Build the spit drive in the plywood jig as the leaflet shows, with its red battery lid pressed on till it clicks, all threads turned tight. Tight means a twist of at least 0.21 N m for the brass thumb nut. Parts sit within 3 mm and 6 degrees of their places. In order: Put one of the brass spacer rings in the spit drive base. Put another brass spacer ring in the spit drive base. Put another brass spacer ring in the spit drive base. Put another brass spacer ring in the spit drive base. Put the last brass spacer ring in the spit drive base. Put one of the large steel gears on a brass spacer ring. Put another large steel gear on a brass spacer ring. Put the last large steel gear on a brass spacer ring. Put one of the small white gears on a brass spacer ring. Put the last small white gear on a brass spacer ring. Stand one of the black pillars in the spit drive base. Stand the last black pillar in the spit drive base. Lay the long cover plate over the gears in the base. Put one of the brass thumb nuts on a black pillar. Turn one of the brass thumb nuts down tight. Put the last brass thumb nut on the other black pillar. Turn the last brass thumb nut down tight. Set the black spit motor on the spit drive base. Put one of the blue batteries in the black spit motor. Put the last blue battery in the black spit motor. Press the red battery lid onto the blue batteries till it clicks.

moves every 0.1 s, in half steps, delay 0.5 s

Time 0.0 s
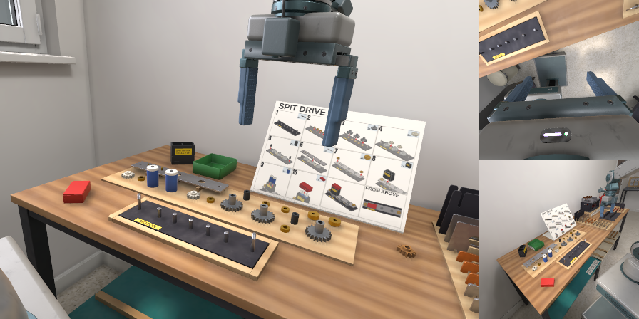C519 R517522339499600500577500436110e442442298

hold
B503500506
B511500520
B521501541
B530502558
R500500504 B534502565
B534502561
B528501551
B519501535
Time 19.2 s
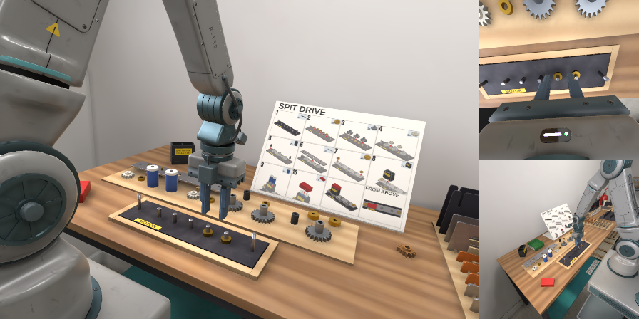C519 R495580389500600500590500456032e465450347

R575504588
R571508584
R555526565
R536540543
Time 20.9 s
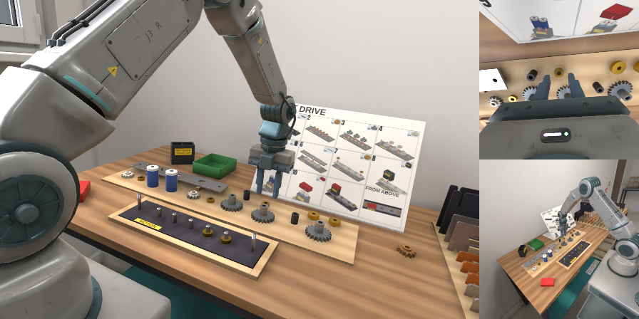C519 R527586427500600500590500456035e484472372

R500508500
hold
R500502500
R500500500500500500476
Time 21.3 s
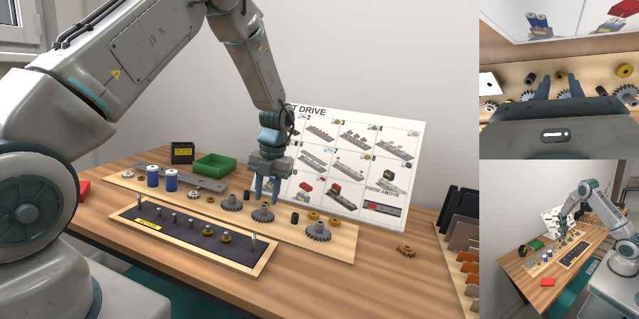C519 R527592427500600500590500456035e485475374

hold
hold
hold
hold
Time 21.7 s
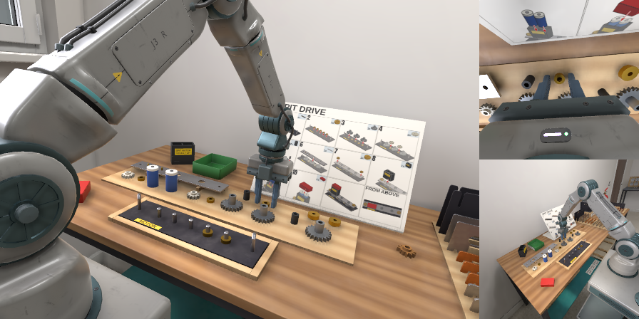C519 R527594427500600500590500456035e486476375

hold
R500484500
R498464496
R484436485
R467420472
R442432452
R421460436
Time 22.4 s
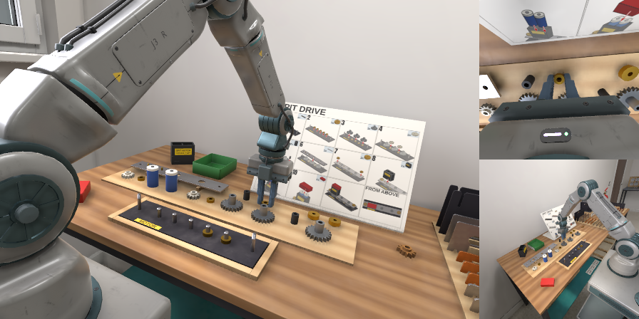C519 R527594427500600500590500456021e486476375

R409486426
R408494424
R408500422
R408500422
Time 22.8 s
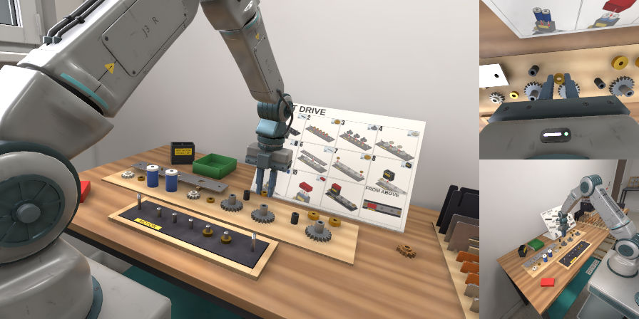C519 R524583424500600500590500456021e482469369

R406500423
R410502428
R427516440
R448530456
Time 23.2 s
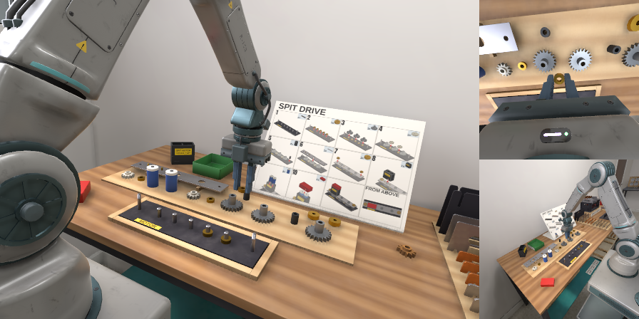C519 R507578411500600500590500456021e471457359

R472532478
R489526492
R499516498
hold
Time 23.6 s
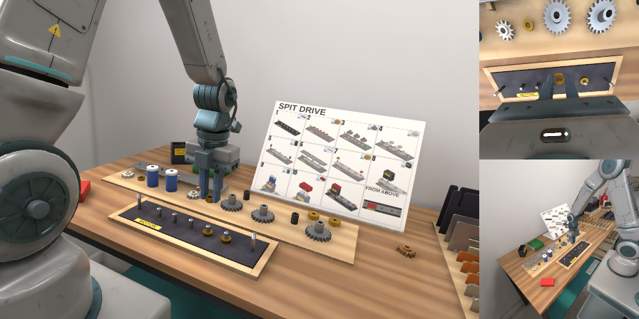C519 R489578396501600500590500456021e461450348

R501502502
R500502500
hold
R500500500
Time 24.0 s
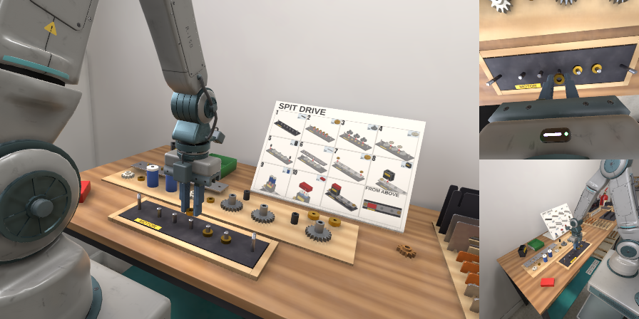C519 R482583390500600500590500456021e460450348

hold
hold
hold
R500502500
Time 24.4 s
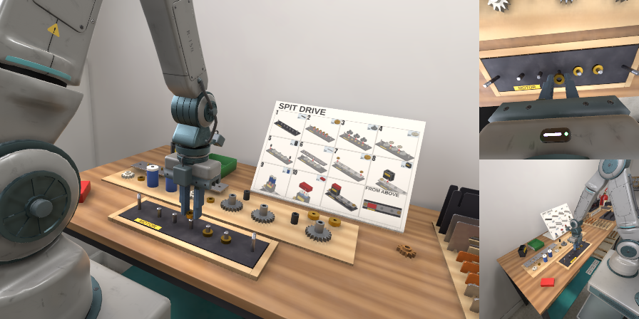C519 R482585390500600500590500456021e461450349

R501504502
R501506502
R501508502
R500510500
R499512498
R499512498
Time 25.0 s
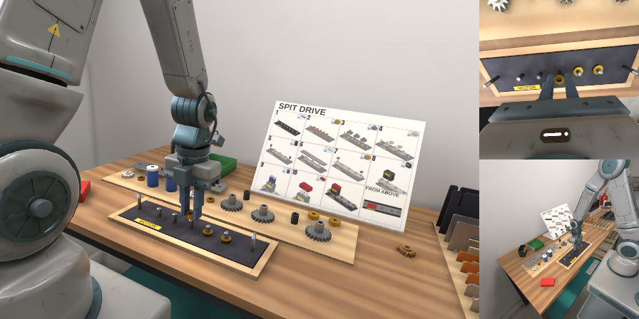C519 R482585390500600500590500456021e461450350

R500512500
R500510500
R500510500
R500510500
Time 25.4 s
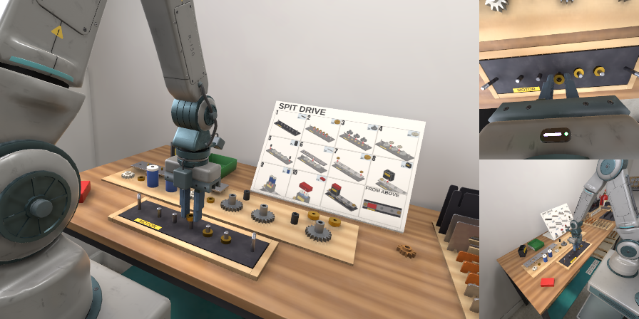C519 R482587390500600500590500456021e461451351

R500512500
R500512500
R500512500
R500508500
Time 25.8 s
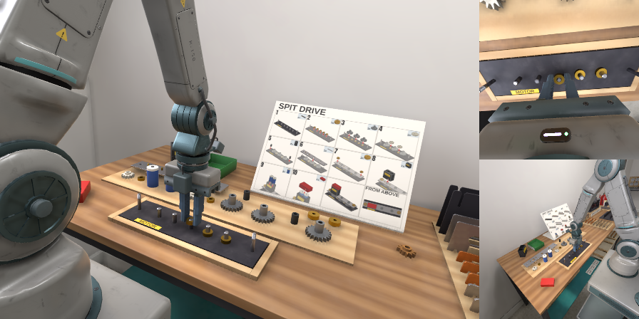C519 R482589390500600500590500456021e462452353

hold
hold
hold
R500500500500500500510
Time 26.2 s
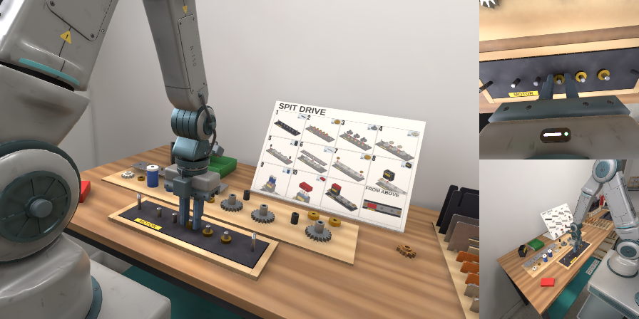C519 R482591390500600500590500456021e463453355

R500500500500500500509
hold
hold
hold
hold
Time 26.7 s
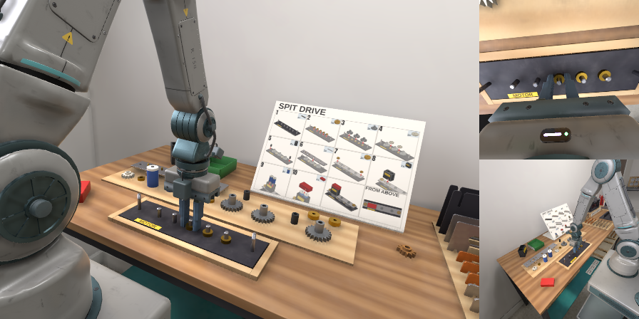C519 R482592390500600500590500456021e464454356

R500484500
R502464504
R505438524
R510426548
R516442581
R522468602500500500503
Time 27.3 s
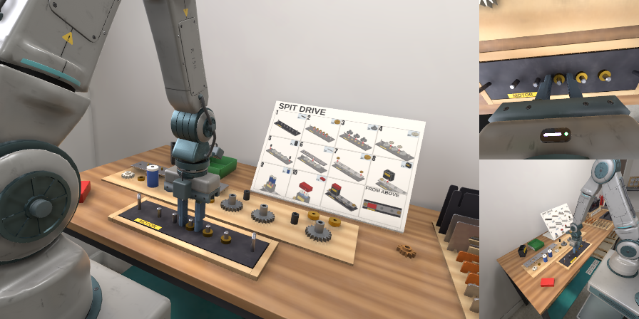C519 R482592390500600500590500456030e464454356

R525492617
R525500617
R521512599
R516524576
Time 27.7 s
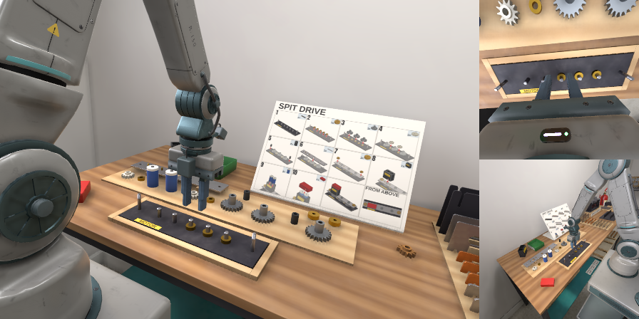C519 R483580396500600500590500456030e460450350

R510530544
R504526518
R499516503
R500510500
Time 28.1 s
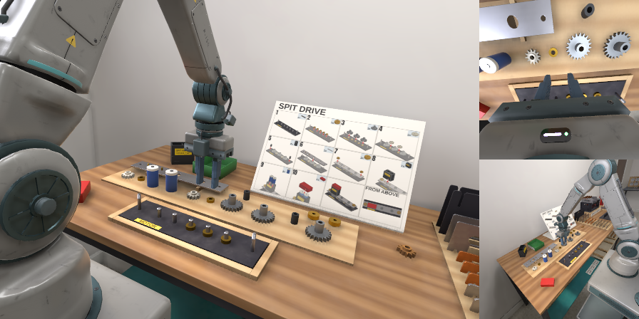C519 R488578419500600500590500456033e462455360

hold
hold
hold
R499508498
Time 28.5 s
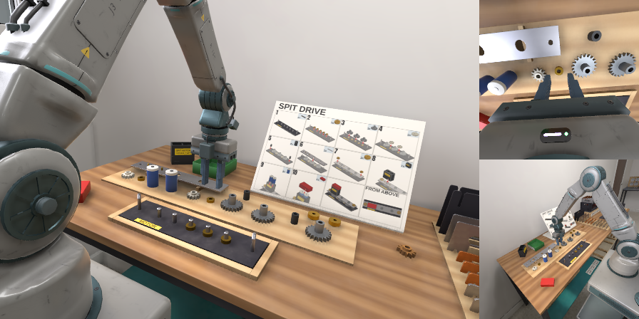C519 R489583426500600500590500456033e465461369

R499520498
R499536498
R499544498
R499542498e500520524
R500528500
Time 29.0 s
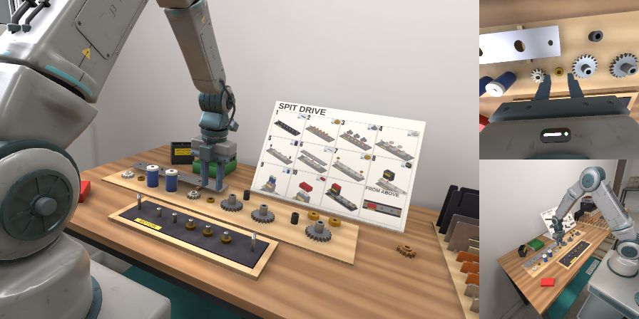C519 R489584427500600500590500456033e465462369

R500514500
hold
hold
R500500500500500500479
